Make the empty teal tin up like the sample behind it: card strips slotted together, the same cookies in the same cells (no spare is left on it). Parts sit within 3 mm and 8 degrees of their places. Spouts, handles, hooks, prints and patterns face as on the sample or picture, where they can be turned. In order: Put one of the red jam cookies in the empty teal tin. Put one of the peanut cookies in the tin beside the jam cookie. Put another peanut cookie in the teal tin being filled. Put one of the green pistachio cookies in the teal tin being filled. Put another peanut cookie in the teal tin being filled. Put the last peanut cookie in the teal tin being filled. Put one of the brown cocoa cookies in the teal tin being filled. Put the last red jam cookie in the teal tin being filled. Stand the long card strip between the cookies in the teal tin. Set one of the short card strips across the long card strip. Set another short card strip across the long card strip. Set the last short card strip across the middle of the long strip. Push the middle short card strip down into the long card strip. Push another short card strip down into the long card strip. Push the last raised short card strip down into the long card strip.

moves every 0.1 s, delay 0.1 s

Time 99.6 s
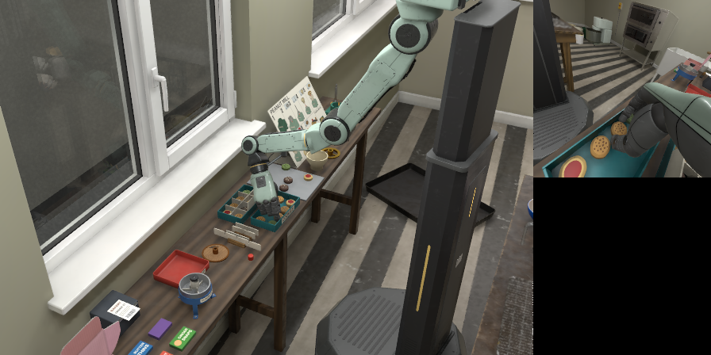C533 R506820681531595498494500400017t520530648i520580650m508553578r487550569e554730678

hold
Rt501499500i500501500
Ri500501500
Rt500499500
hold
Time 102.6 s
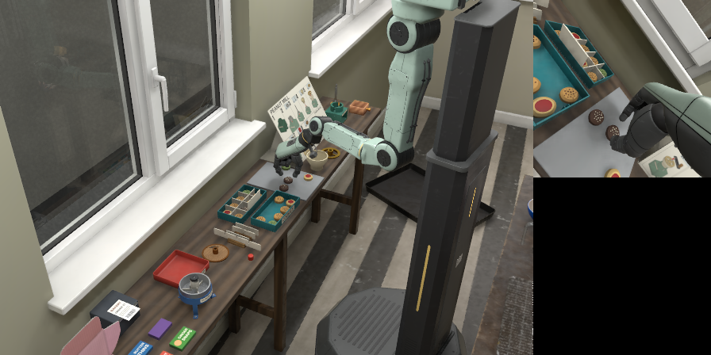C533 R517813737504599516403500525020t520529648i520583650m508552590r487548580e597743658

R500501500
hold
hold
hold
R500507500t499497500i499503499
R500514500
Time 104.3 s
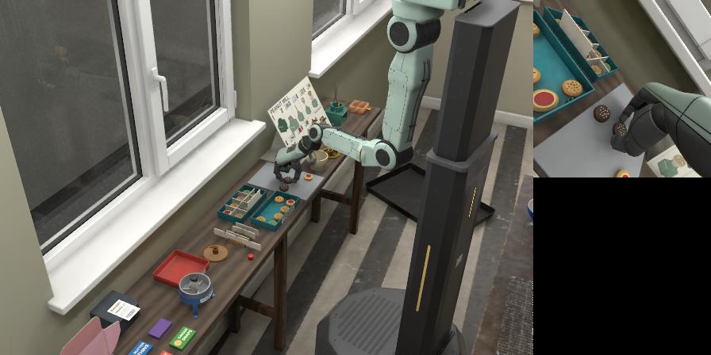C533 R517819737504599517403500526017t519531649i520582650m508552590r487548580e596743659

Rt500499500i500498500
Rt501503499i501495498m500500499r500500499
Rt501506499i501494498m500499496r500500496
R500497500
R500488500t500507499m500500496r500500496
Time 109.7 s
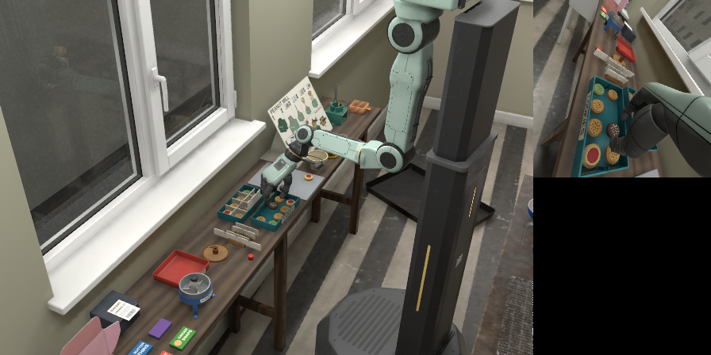C533 R505812699490598515416500446025t520525649i519587650m508552589r487548579e598743656

R526494536503507501500
R528499539503509501500
R529501540504509501500
R528501540504509501500
R528501540504510501500
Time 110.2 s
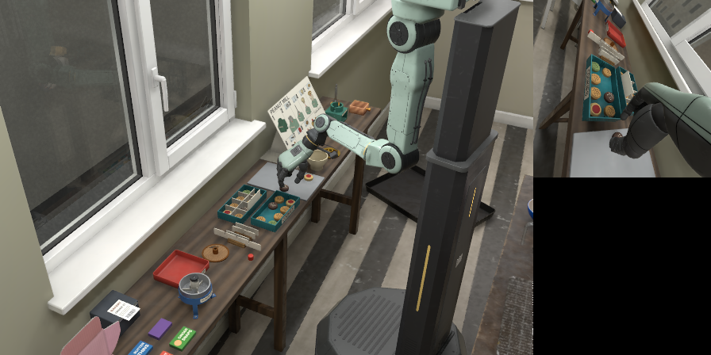C533 R520809719490597521409499459025t520525649i519587650m508552589r487548579e600743654

R528501539504509501500
R528501538504508500500
R525502535504507500500
R520504529503506500500
R514506520502504499500
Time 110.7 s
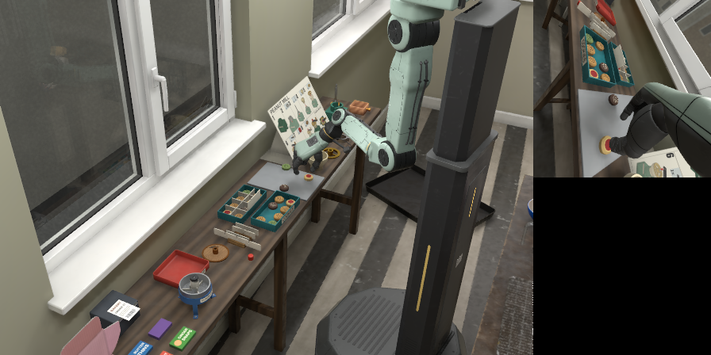C533 R535810739491595528404499473025t520525649i519587650m508552589r487548579e599743656

R507508510
R502507504
R501504501
R500502501
hold
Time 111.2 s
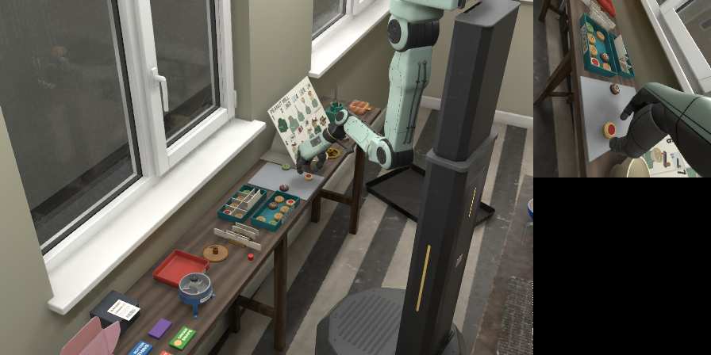C533 R538813743493595530403500475025t520525649i519587650m508552589r487548579e598743658

hold
hold
R494497490500499500500t500501500
R487494480500498500500t500505499i501495499m500500499r500500499
R480495471500496500500t500501500i500499500m500500501r500500501
R475498465500495501500t500503500i500498500m500500501r499500500
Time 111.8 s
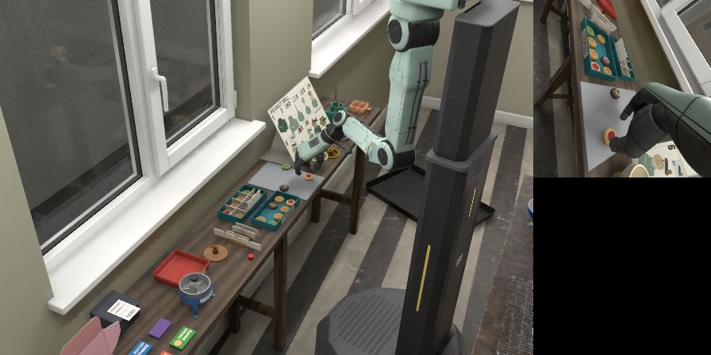C533 R535812739492595530403500474023t520527648i520586650m508552589r487548579e599743656

R472500461500493501500t500508499i500493499m500500498r500501498
R471500459500492500500t500501500i500499500m500501500r500501500
R471500459500492500500t500497500i500502500r500500501
R471500459500492501500i499504501m500500502
R471500460499492501500
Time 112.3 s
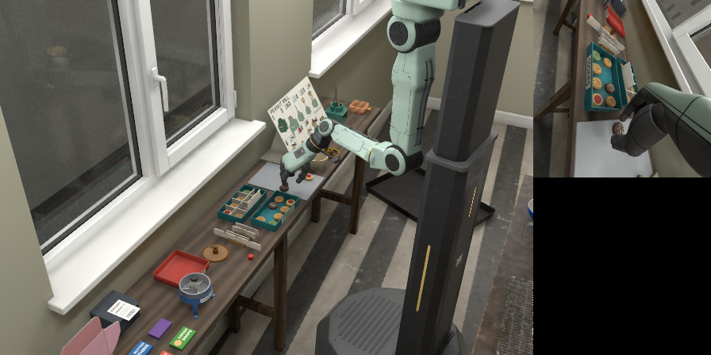C533 R519812718490595529407501462019t520530648i520584649m508553589r486549579e603743650

R473500462499493501500
R476501467499494501500
R481501474499496501500
R487502483499498501500
R493503491
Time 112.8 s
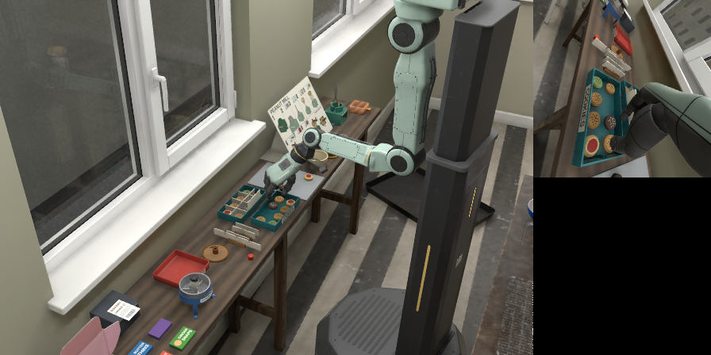C533 R505812699486595528412501452023t520527648i519586650m508552590r486549580e605743651

R496503496500499501500
R498502498
hold
R500500499
hold
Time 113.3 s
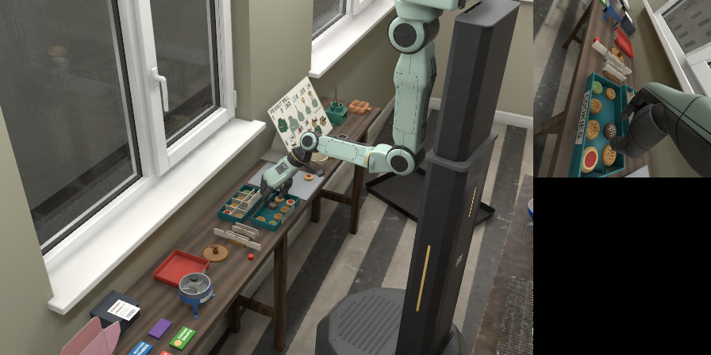C533 R503813696485595527413500451023t520527648i519586650m508552590r486549580e605743651

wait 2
R500508500
R500516500
R500516500
R500511500
R500507500
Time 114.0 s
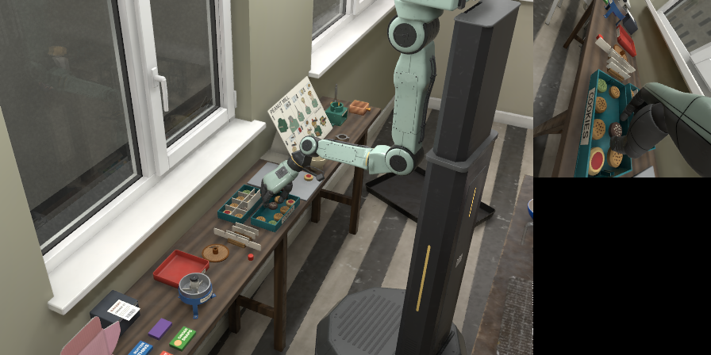C533 R503818696485595527413500451023t520527648i519586650m508552590r486549580e604743652

R500504500
hold
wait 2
Rt500503501i501496500
Rt500504501i501494500
Rt500505500
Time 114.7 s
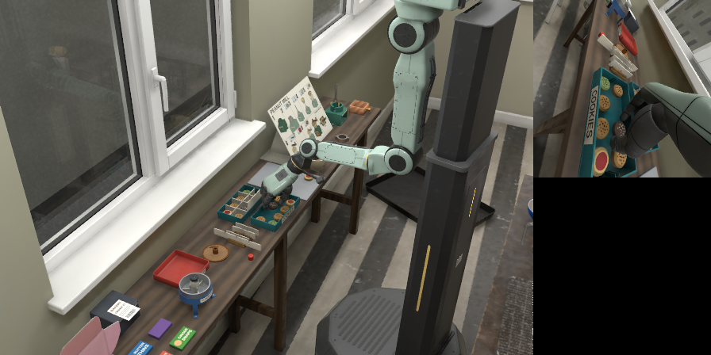C533 R503820696485595527413500451022t520528648i520585650m508552590r486549580e604743652

Rt499506500i500494500
Rt500502499i500498499
Rt500505499i500494499m500500498r500500498
Rt501507498i501493498m500499496r500500496
hold
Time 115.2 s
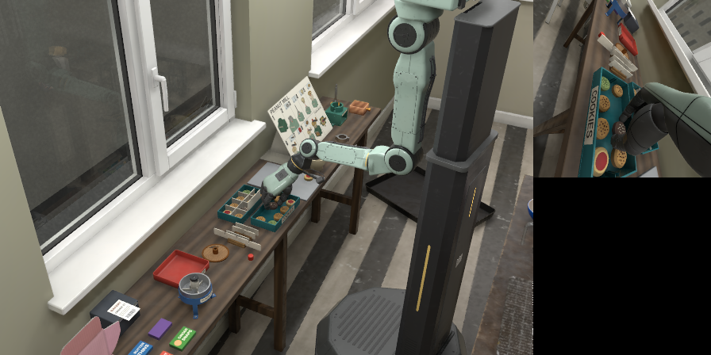C533 R503820696485595527413500451016t519531649i520580650m508552589r486549579e604743652

R500500499500499500500t501508499m500500496r500500496
R501500498m500500496r500500497
R501500498500499500500m500500496r500500497
Rm500500496r500501497
hold
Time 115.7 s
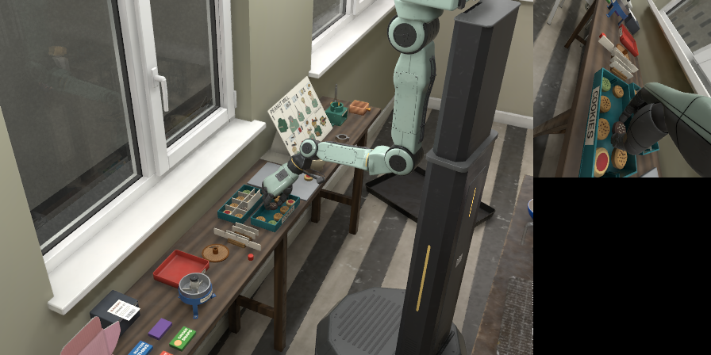C533 R503820696484595527414500450014t520532649i520580650m508552582r486549573e604743652

Ri501493499m500501497r500501497
hold
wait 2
Rt500503499i500497499
Rt499500500i500500499
Rt500499500i500501500
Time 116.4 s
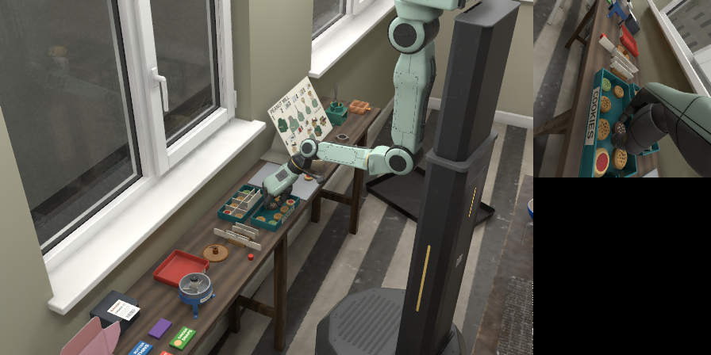C533 R503820696484595527414500449016t519532649i520581650m508553578r486550570e604743652

hold
Rt500499500i500501500
Rt500499500i500501500
Rt500494500i499505500m500500501r500500501
Rt500495500m500499506r500499505
Rt500497500i499503500m500500507r500499507
Rm500500507r500499507
R500493500i500499500m500501505r500500505
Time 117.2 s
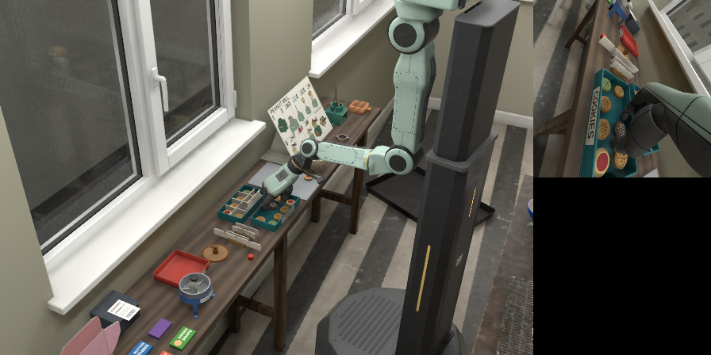C533 R503820696484595527414500449024t519526649i519586650m508552583r486549574e604743652

R500481500r500500503
R505475507m500500502
R514477519500502500500m500500502
R521485530500505500500
R525494537500507500500
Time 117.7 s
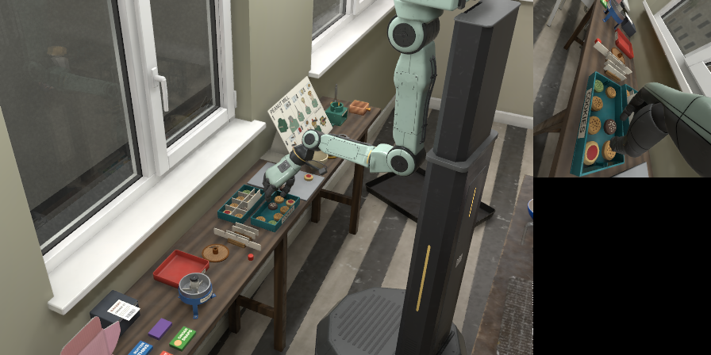C533 R506811699484595527413500450024t519526649i519586650m508552589r486549579e605743650

R527499541500507499500
R529501542500508499500
R528500541500508499500
R528500541501508499500
R528500541501508499500
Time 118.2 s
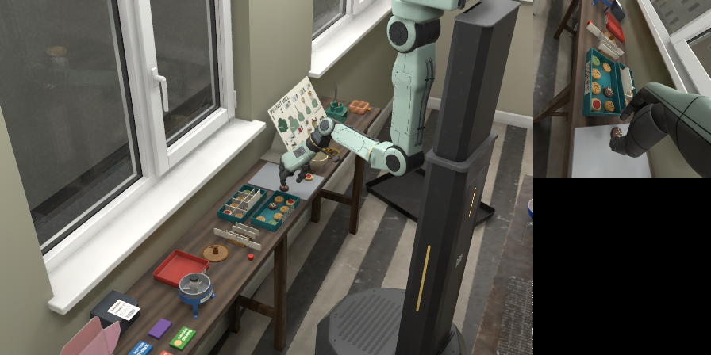C533 R521810720488595528407499462024t519526649i520586650m508552590r486549579e603743650

R528501539500508499500
R524502535500506499500
R520505530501505499500
R514506521
R507507510500502499500
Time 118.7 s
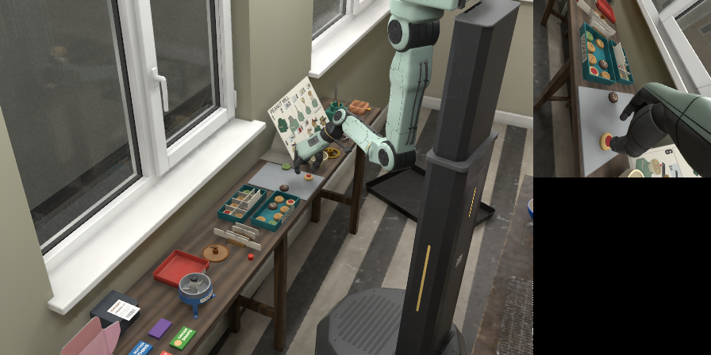C533 R535810740491595530403499474024t519526649i520586650m508552590r486549579e599743656

R503507504
R501505502
R500502501
R500501500
hold
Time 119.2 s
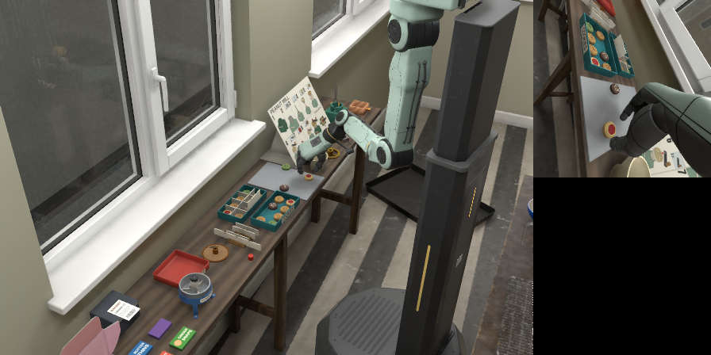C533 R538813743493595530403500476024t519526649i520586650m508552590r486549579e598743658

hold
hold
R500507500i500501500
R500514500
R500515500
R500512500
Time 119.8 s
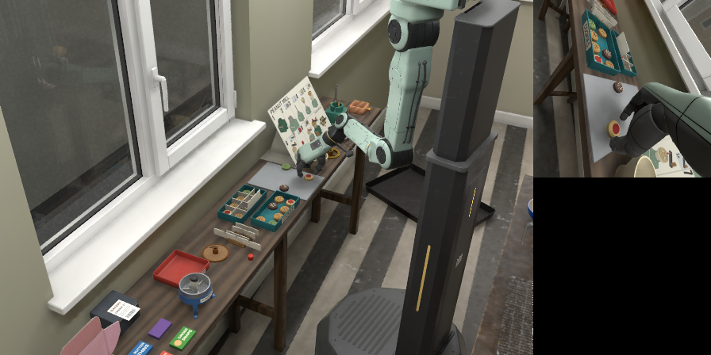C533 R538817743493595530403500476024t519526649i520587650m508552590r486549579e598743659

Ri500499500
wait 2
R500501500t500503500i500497500
Rt500506500i500494500
Ri501493500
Rt500506500i501493500
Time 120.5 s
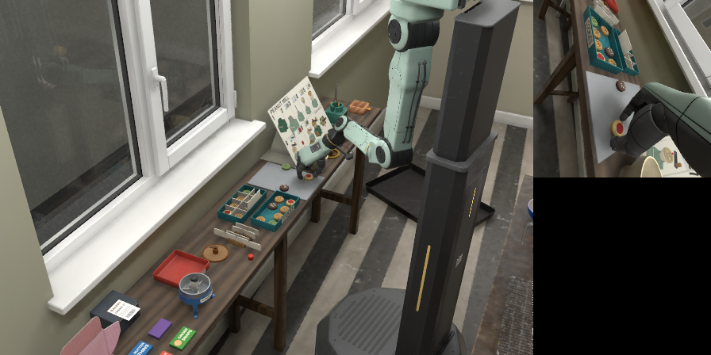C533 R538819743493595530403500476021t519529649i520585650m508552590r486549579e597743659

Rt500501499i500497499
Rt501505499i501494499m500500499r500500499
R501500500t501507498i501492498m500499496r500500496
R501493500
R499484498t500507498i501492498m500500496r500500496
R494477492501499500500t500506499i501494499m500500496r500500497
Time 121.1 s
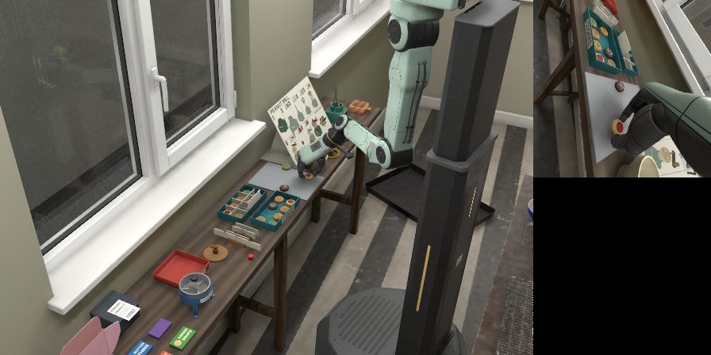C533 R538817743493595530403500476015t519532649i520581650m508552586r486549576e598743659

R488477483501498500500t500505499i500496499m500500496r500501497
R480485472500496500500m500500497
R474495463499495500500m500501499
R471500459500494501500i501495499
R471501458500494501500t501506499i501494499
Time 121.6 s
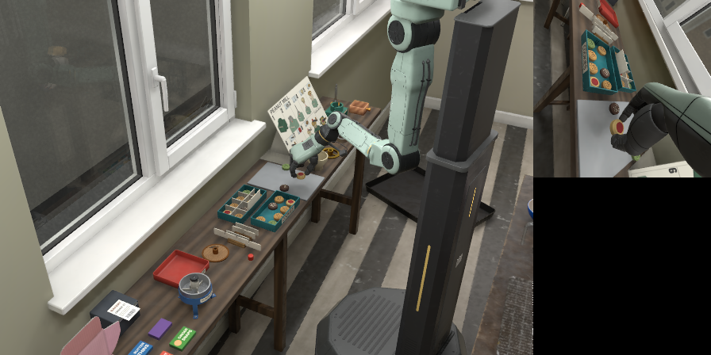C533 R528809729491595530405501470016t519531649i520581650m509553582r486550572e601743652

R471500458500493501500m500500499
R471500458499493501500t501507499i501493499m500500498r500501499
R471500458499493501500m500500498r500501498
R471500458499493501500m500501498r500501498
R471500459499493501500r500500498
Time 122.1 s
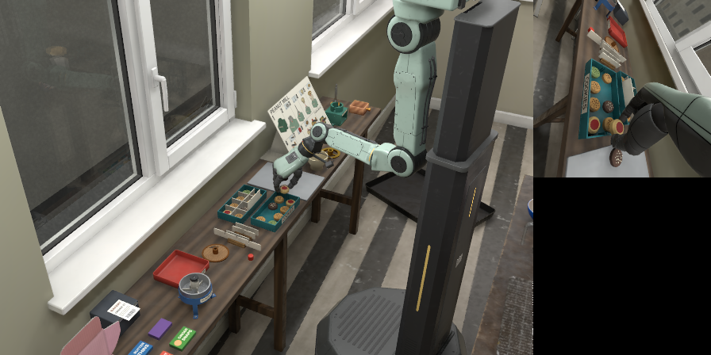C533 R511809706488595529409501458016t520532649i520581650m509553580r486551571e606743649

R473501461499494501500m500500499
R477501467500495501500
R481502473
R487504482499498500500
R493505491
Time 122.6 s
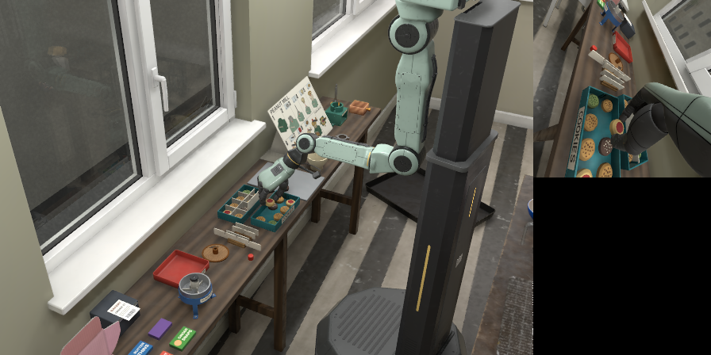C533 R498810688485595528413501451016t520532649i520581650m509553578r486551569e606743652

R497503496499499501500
R498502498t500505499i500495499m500500501r500500501
Rm500500502r500500502
Rm500500503r500499503
R500500500
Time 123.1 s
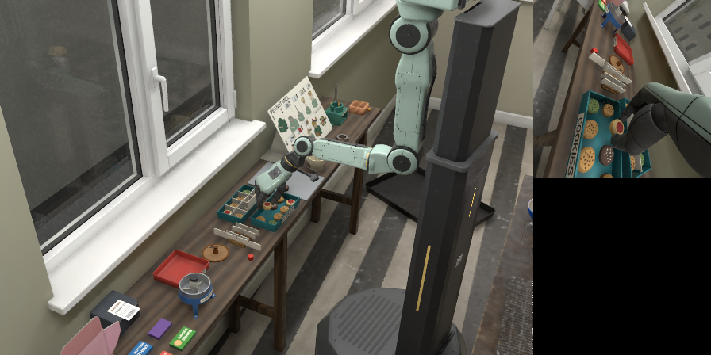C533 R496812686484595527414500450016t520532649i520581650m509553580r486550571e605743653

hold
hold
R500506500
R501512500
R501515500
R500515500
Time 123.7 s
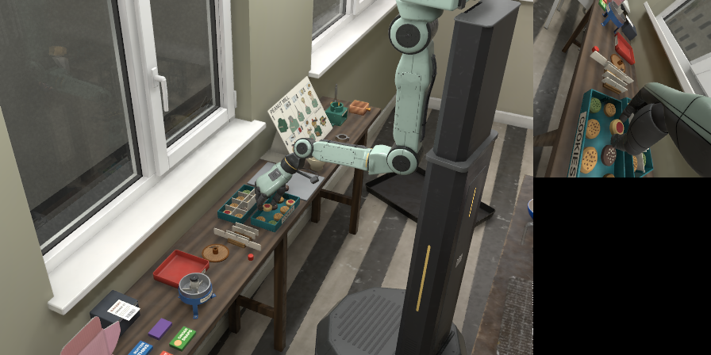C533 R497814686484595527414500450016t520532649i520581650m509553581r486550572e605743653

R500512500
R500508500
R500504500
R500502500
hold
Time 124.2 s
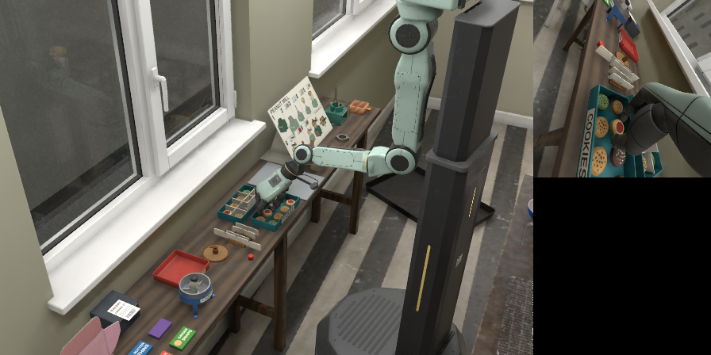C533 R496820687484595527414500450016t520532649i520581650m509553581r486550572e604743653

hold
R500500500
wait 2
R499500501
hold
R499500501
hold
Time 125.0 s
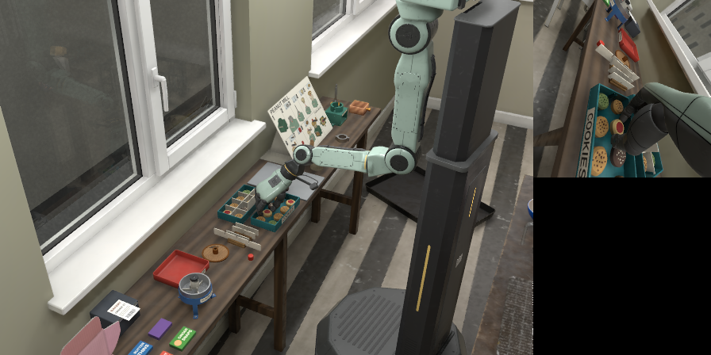C533 R496820687484595527414500450016t520532649i520581650m509553581r486550572e603743653

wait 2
Rt500502500i500498500
Rt500501500i500499500
Rt500499500i500501500
hold
Rt500499500i500501500
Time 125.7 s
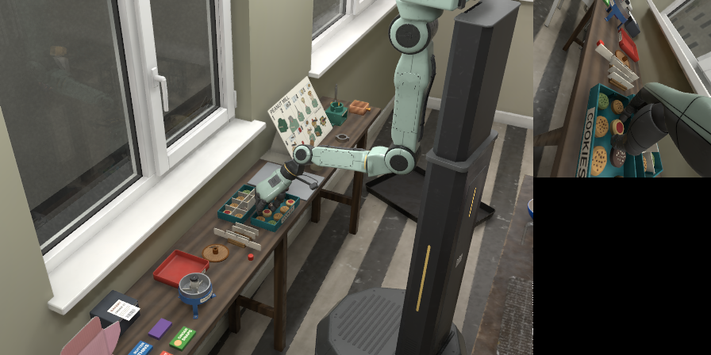C533 R496820687484595527414500450018t519530649i520582651m509553581r486550572e603743653

Rt500499500i500501500
Rt500497500i499503500
hold
Rt500499500i499503500
hold
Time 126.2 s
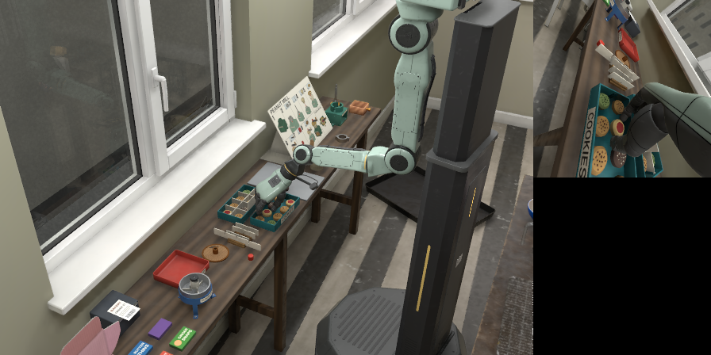C533 R496820687484595527414500450022t519528649i520584651m509553582r486550572e603743653

R500494500i500502500
R500484500i500502499
R500480500
R500484500i500500499
R501491500i500499501m500499503r500499503
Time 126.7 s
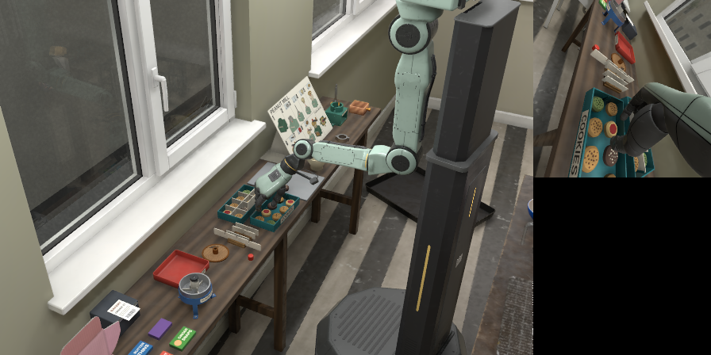C533 R496814687484595527414500450023t519528649i520587650m509553582r486550572e604743653

R500495500i500498501m499499505r500499505
R500498500i500498500m499500506r500499505
Rm500500503r500500504
Rm500500503
Ri500499500m500500502
hold
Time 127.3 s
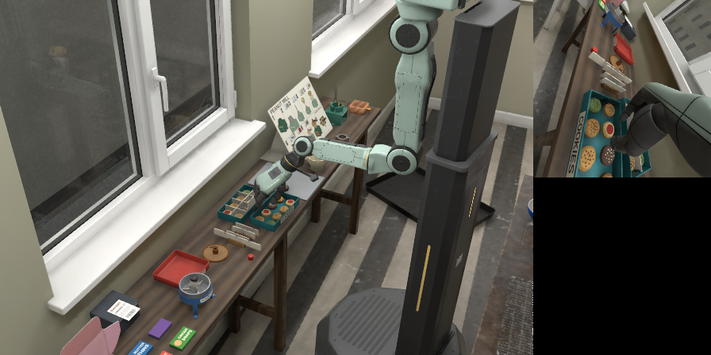C533 R496812687484595527414500450021t519528649i520585650m508552588r486549579e605743653

hold
R500495500r500500501
R500491500
R500492500
hold
R500498500
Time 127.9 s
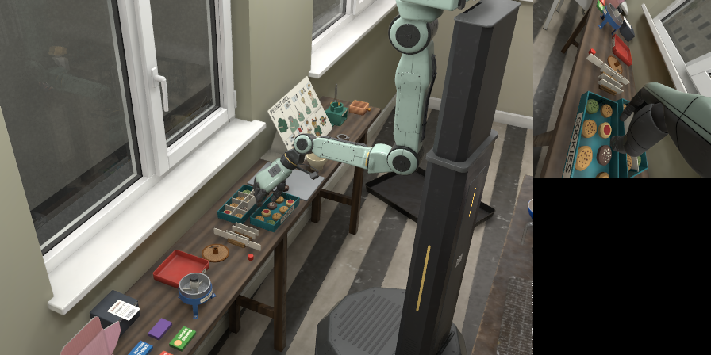C533 R496809687484595527414500450021t519528649i520584650m508552589r486549580e605743652

hold
hold
hold
Rt505503500i500505500m500500502
Rt533517497i499524500m499500517r500499508
Rt557541483i504553490m497534554r499508537
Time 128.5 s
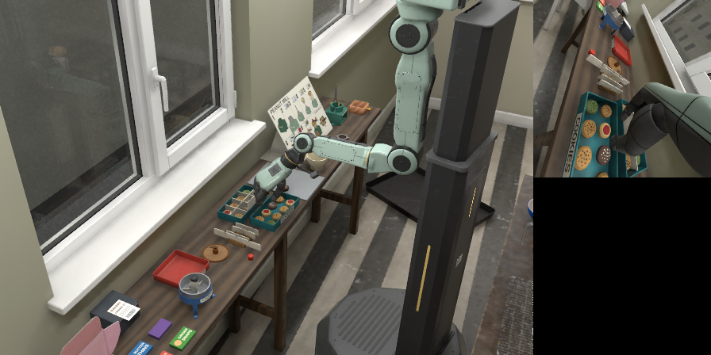C533 R496809687484595527414500450021t523530649i520588650m508552591r486548580e605743652

Rt555562463i507568476m495597552r494556562
Rt524571449i512554473m499620515r492617531
Rt490558456i510528481m501588482r493606501
Rt483533474i507511490m502538478r496563478
Rt490510493i502500501m501507494r500514490
